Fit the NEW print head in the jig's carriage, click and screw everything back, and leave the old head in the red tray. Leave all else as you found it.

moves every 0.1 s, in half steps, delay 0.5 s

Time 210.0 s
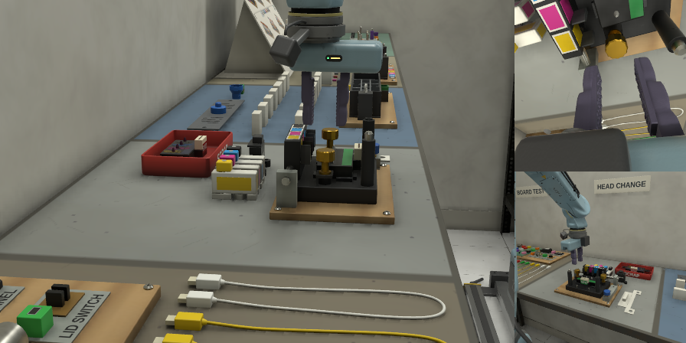C516 R519545468500600500599500485027e593460464

R487516539500410500500
R487514539501410501500
R487514539501410501500
R487516539500408500500
R487516539500406500500
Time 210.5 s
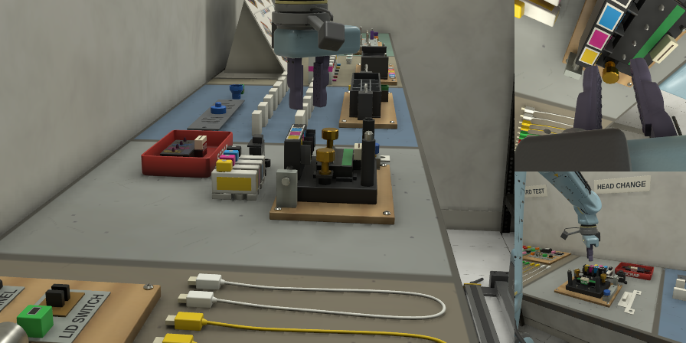C516 R515545478500600499581500559024e590460468

R487514539501408501500
R487514539501408501500
R485516540500408500500
R487516539500408500500
R487516539501406501500
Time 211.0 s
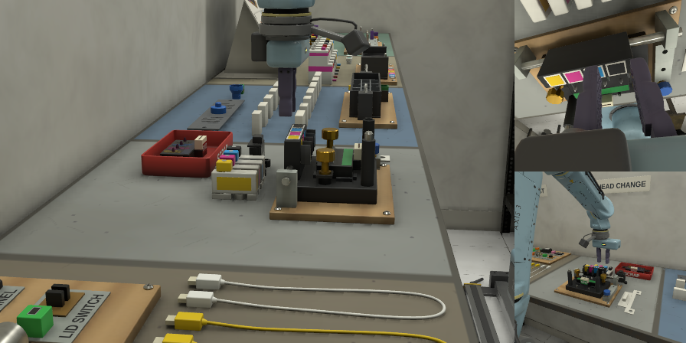C516 R511549488500600499508501600024e584462474

R485516540501406501500
R487514539500410500500
R488512535500422500500
R495508521500454500500e491506511
R498504507500484500500
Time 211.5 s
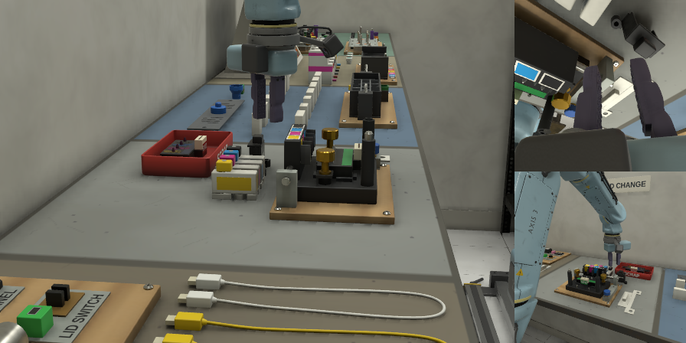C516 R508553499500600500429500571024e579465481

hold
hold
R500518500
R500534500500500500500
R499530501
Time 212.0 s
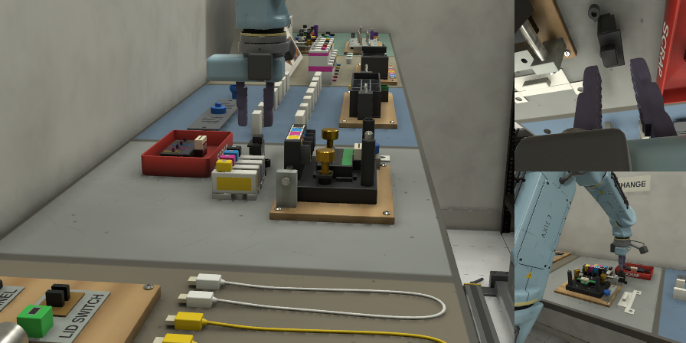C516 R505556507500600500401500514024e575468488

R497514500
R497504500
hold
R500500500500500500476
hold
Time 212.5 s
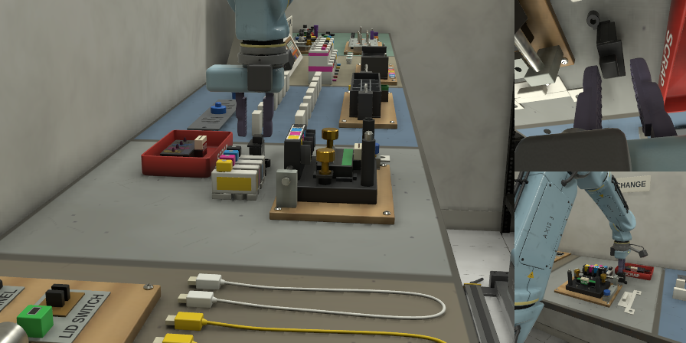C516 R505561507500600500401500514024e573469489

hold
hold
hold
hold
hold
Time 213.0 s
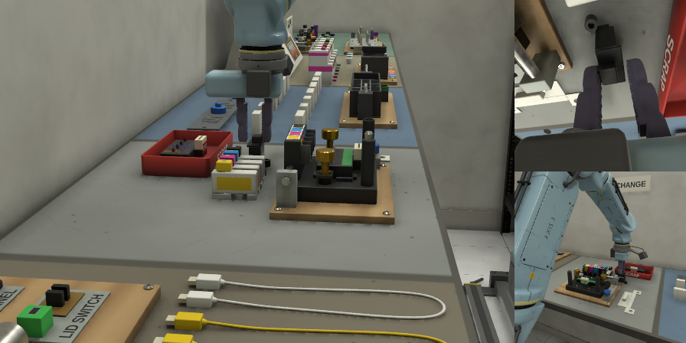C516 R504562507500600500401500514017e572469489

hold
R499484501
R500462500
R501434499
R504416496
R516418485
